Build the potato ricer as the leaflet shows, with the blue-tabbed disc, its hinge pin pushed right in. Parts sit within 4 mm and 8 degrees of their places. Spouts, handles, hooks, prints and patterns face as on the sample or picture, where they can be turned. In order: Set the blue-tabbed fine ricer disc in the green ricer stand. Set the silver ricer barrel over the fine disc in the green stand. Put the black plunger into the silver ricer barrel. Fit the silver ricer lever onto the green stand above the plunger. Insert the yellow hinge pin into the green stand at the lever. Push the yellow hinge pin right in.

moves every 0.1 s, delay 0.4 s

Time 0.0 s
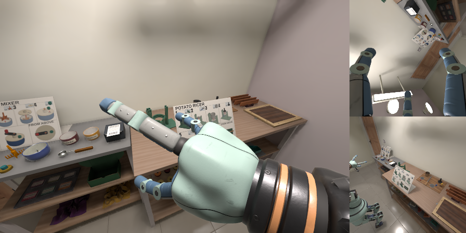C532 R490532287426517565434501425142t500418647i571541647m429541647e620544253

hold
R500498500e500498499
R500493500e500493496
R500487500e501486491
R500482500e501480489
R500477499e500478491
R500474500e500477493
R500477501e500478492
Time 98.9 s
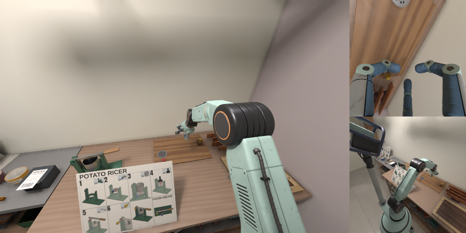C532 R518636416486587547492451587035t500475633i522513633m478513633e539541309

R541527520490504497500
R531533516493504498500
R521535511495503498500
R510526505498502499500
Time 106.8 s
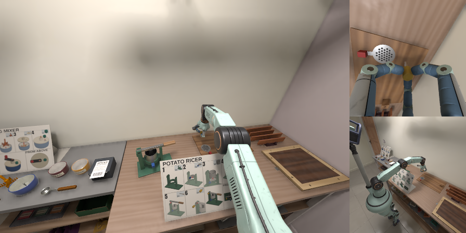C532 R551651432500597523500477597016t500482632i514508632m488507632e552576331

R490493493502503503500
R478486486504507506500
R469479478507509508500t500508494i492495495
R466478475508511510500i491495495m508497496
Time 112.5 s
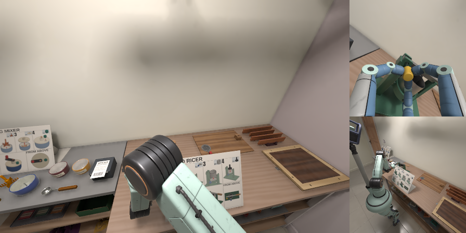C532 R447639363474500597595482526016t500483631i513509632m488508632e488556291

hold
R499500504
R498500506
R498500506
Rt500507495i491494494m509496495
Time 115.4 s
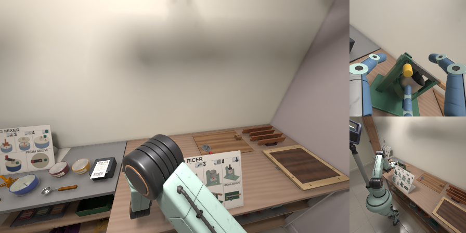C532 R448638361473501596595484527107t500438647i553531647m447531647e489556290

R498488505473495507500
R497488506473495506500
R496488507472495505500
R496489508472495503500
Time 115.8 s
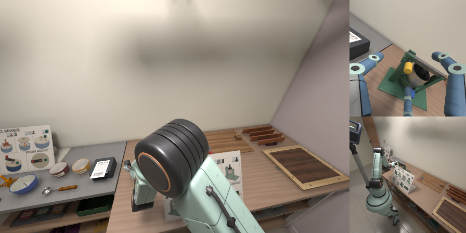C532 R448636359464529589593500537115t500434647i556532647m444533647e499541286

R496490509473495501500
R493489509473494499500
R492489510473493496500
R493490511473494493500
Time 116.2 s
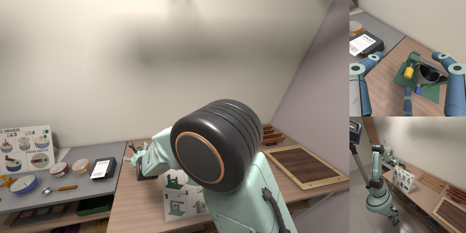C532 R446632361456558568589523539115t500434647i557532647m444533647e514529282

R493492511474494490500
R492494510476494488500
R492497510478495487500
R492502508483495488500
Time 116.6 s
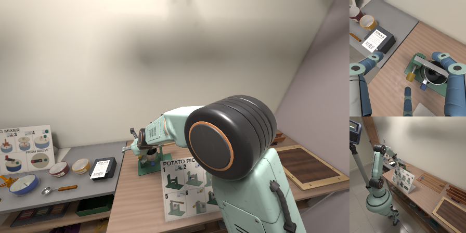C532 R444627365454581537587534535115t500434647i557532647m444533647e520529285

R495504504489497491500
R498504500494498495500
R499503499
hold
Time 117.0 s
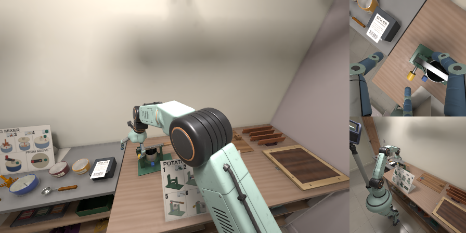C532 R441626368469595504591528531115t500434647i557532647m444533647e513541298

R499501500
hold
hold
hold
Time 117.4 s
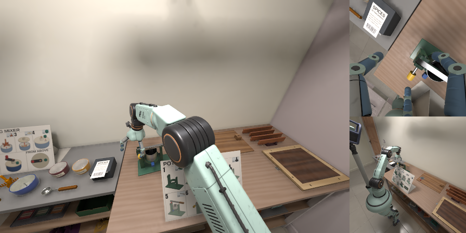C532 R440628369476597495592524531115t500434647i557532647m444533647e507550304

R498509500500501500500t500504500i497498500m503498500
R497517500
R497517500500501500500t500501500i499500500m500499500
R498511500t500505500i494497500m506497500
R499506499500501500500t500501500i499500500m501499500
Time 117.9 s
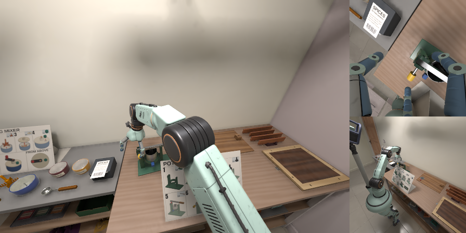C532 R440628368476597495592524531115t500434647i557532647m444533647e507550304

R499503499t500505500i493496500m508496500
Rt500499500i501501500m499501500
hold
Rm497502500
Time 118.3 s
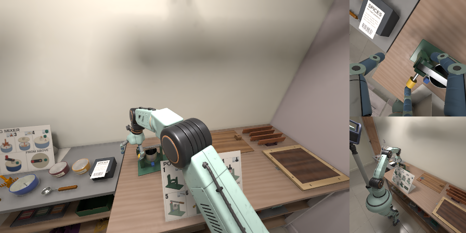C532 R439634368476597496592524530109t500438647i554531647m446531647e506552305

hold
Rt500506500i496497500m504497500
R501501502t500514500i491494500m509494500
R502501503i491494500m509494500
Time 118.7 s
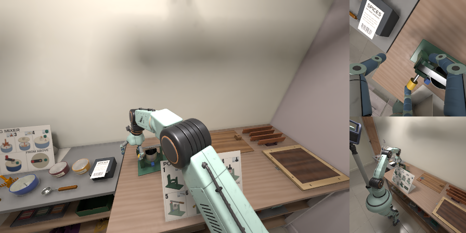C532 R439635368476597496593524529104t500440647i551530647m448530647e506553305

R502501503i490495500m499501500
R502501504i502502500
R502501504t500502500
R502501503t500509494m501502500
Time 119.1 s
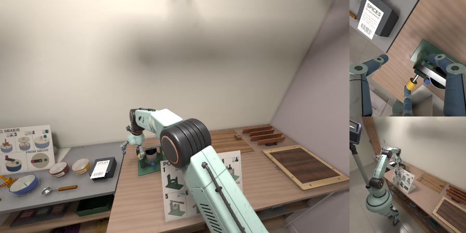C532 R439635369476597496593524529094t500448647i548527647m450527647e506553305

R502500503t500506497i496498499m504500500
R502500504t500505500i486492499m513494500
R501500504t500509501i477487496m523488499
R500501504t500514498i475486494m531484496
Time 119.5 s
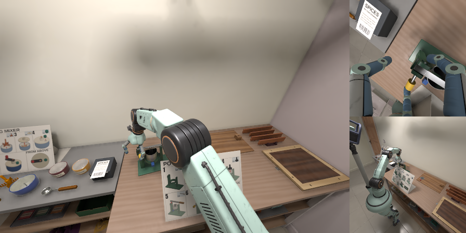C532 R440635370476597496593524529093t500454647i548527647m446529647e506553306

R500501504t500512497
R500500503m526491497
Rt500501500
Ri484492496
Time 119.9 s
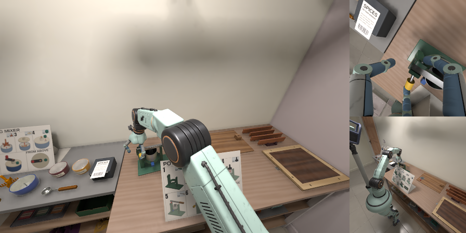C532 R441636371476597496593524529076t500464645i540521646m449525647e506554306

Rm514499498
hold
hold
hold
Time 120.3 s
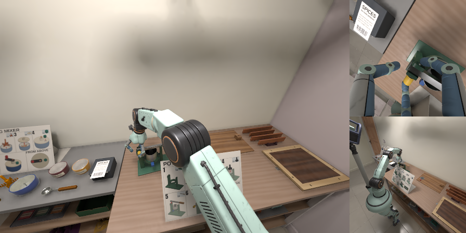C532 R441636372476597496593524529056t500473642i535518645m462515646e506555307

hold
hold
hold
hold
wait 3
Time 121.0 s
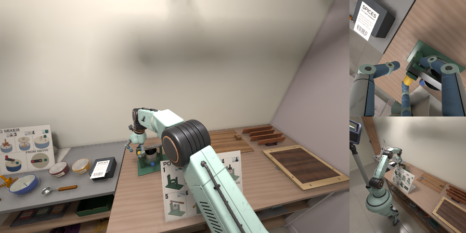C532 R441636372476597496593524529056t500473643i534518645m462515646e506555307

hold
R500499500
hold
hold
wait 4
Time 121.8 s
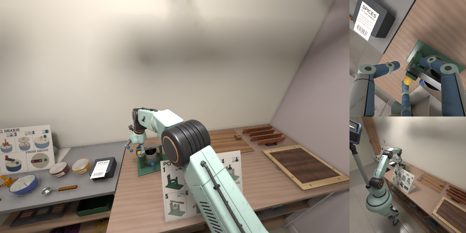C532 R441636372476597496593524529054t500473643i533517645m463514647e506555307

hold
Rm512497497
R501497500t500498501i488495497m511501498
R501494500t500489503i498501500m504505500
R504484499t500481504i507506501m496510500
R507474498t500481503i510508501m493508500
R511467495i510507501m494508500
R511466493i506504500m496504500
R509474493m499502500
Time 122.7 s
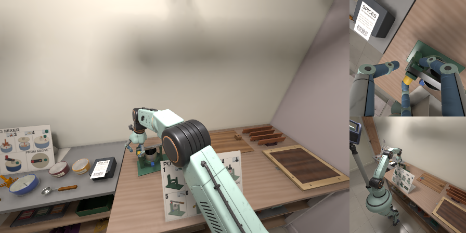C532 R441636372476597496593524529057t500469644i533517646m462515647e507555307

R505486495
R502493499
R501497500
hold
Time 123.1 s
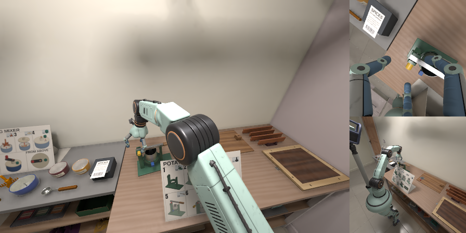C532 R445622371475597496593525529083t500451647i543525647m457525647e510548303

hold
hold
hold
hold
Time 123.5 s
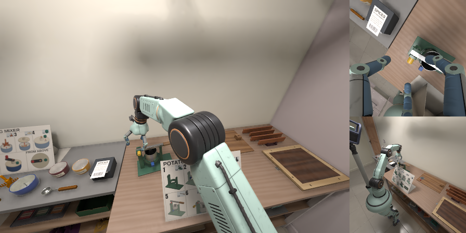C532 R446618369476597496593524529084t500451647i544525647m457525647e512545302

hold
hold
hold
hold
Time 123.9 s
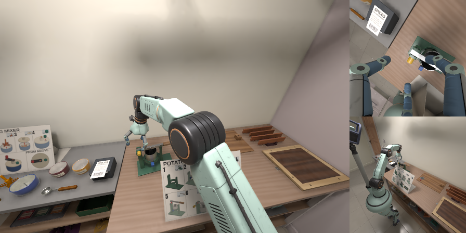C532 R446618369476597496593524529084t500451647i544525647m457525647e512545302

hold
hold
hold
hold
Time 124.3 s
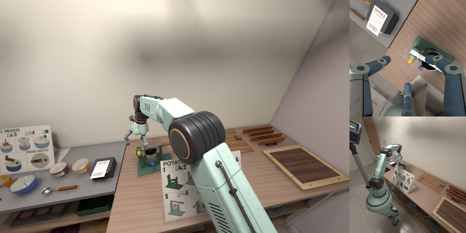C532 R446618369476597496593524529084t500451647i544525647m457525647e512545302

done
